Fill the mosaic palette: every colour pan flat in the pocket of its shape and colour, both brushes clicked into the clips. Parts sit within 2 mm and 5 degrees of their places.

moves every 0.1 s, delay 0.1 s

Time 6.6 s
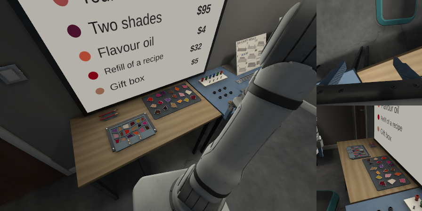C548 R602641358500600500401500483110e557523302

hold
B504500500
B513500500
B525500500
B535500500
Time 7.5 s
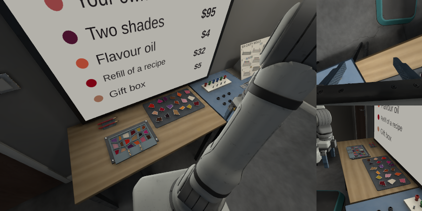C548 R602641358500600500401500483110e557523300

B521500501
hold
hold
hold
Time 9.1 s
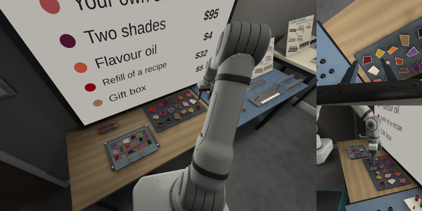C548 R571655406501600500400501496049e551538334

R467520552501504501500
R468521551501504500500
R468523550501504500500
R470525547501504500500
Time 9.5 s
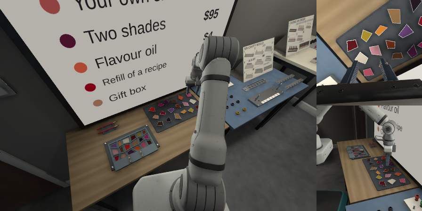C548 R558663427501600500400501502049e546551348

R474528540501504500500
R480529532501504500500
R487528521501503500500
R494524512501502500500
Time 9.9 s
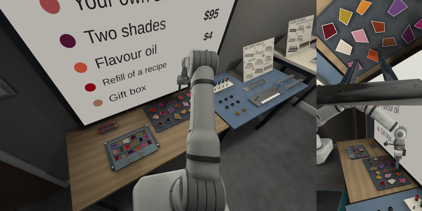C548 R548674442501600500400501507049e541568360

R498514505
R500505501
hold
hold
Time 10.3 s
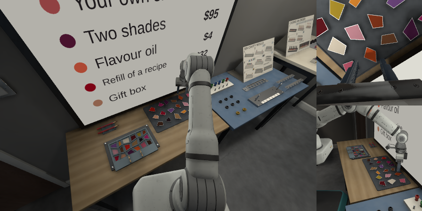C548 R547679444501600500400501508049e540574364

hold
R499510501499500501500
R497519502
R498524502
R499519501
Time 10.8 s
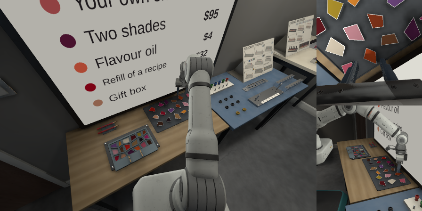C548 R546683445500600500400500508049e540577365

R500515499
R500513500
R500510500
R500507500
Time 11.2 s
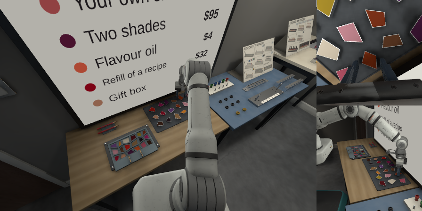C548 R546691445500600500400500508049e540582367

R500503500
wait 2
R500500500500500500460
R500499500500500500460
R500499500500500500460
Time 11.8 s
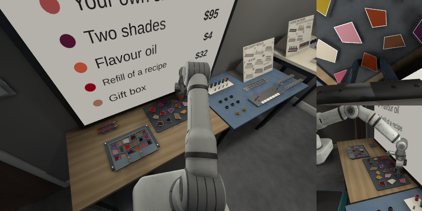C548 R546692445500600500400500508049e540582367

R500499500500500500460
R500500499500500500461
hold
R500499499
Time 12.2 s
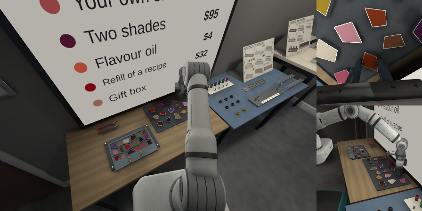C548 R546692445500600500400500508036e540582367

R500492500
R499483499
R493476491500497500500
R485477479500493500500
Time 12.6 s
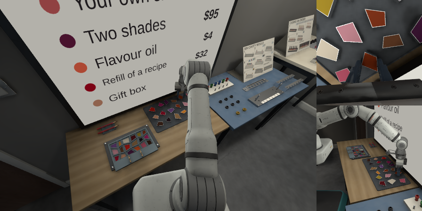C548 R546688444500600500400500508036e540577365

R474484464500489500500
R465491452500487500500
R460496445499485500500
R459498444499485500500
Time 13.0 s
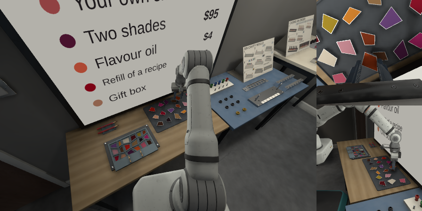C548 R534682429500600500400500493036e533561357

R459499444499485500500
R459500444500485500500
R459500444500484500500
R460500444499484501500
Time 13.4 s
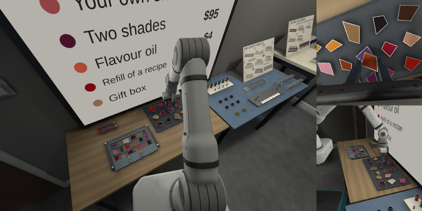C548 R518682407501600500404501472036e523549347

R459499444499485501500
R459499444499485500500
R459500444500485500500
R459500445500484500500
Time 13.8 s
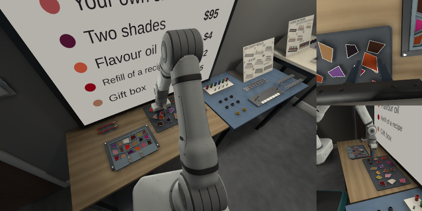C548 R504682387500600500411500454036e516543340

R459500445499484501500
R459500445499485501500
R459500445499485500500
R460500446500485500500
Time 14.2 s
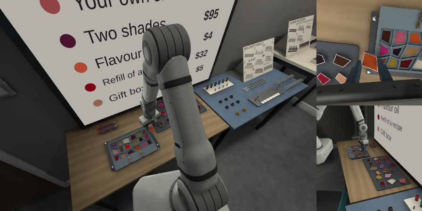C548 R485682362500600500425500434036e502537327

R463502450500485500500
R468506457499485501500
R478512471499488501500
R488516484499491501500
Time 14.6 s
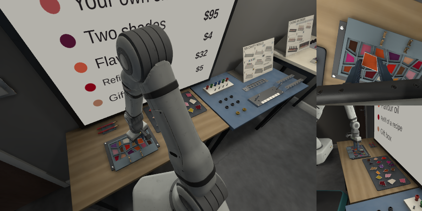C548 R471683343500600500440500420036e491537320

R495512495
R498505499500498500500
hold
hold
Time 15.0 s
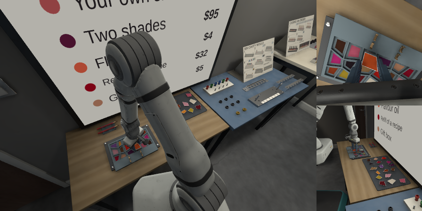C548 R469687341500600500445500416036e488539321

hold
R501504501
R502507501
R501509501
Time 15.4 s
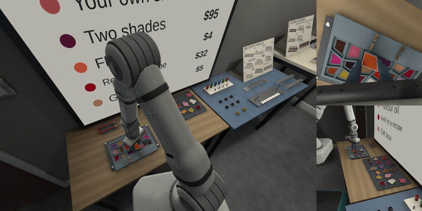C548 R470689341500600500445500416036e488541322

R500507500
R500506500
R500504500
R500502500
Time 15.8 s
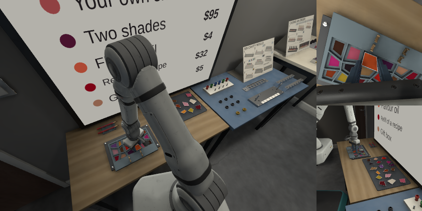C548 R470691341500600500445500416036e486542323

hold
hold
R500500500500500499510
R500500500500500499509
hold
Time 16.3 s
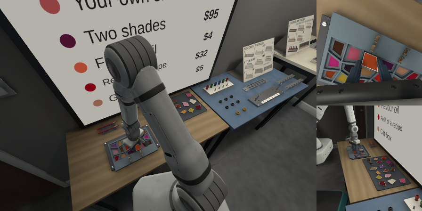C548 R470691341501600500445500416036e486543323

hold
hold
hold
R501496500
R501488500
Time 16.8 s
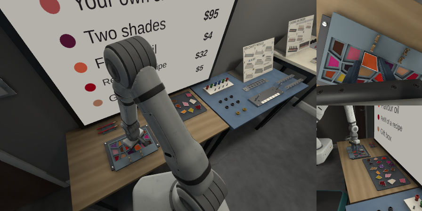C548 R470691341501600500445501416045e486542323

R502481504500499500500
R506478511500497500500
R512481525500495500500
R518486540500493500500
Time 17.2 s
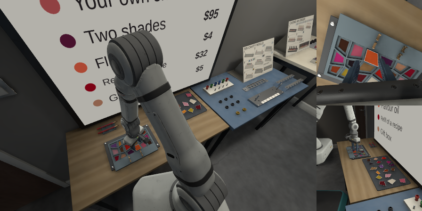C548 R471684344501600500448501415045e493537321

R523493550500491500500
R525497553500490500500
R525499553500490500500
R525500554500491500500
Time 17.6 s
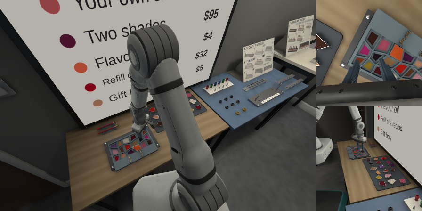C548 R480681363500600500458500409045e502539330

R525501554500491500500
R525501554501491500500
R523502551501491500500
R521505545501491500500
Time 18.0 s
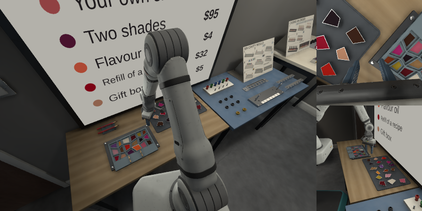C548 R490682385500600500470500404045e509545340

R516510533500492500500
R509515519500493499500
R503514508501496499500
R500508502501498500500
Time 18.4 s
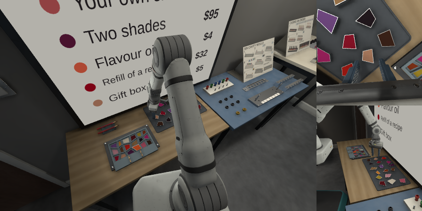C548 R496685396500600499480499402045e511550346

R500502500
hold
hold
R500505499
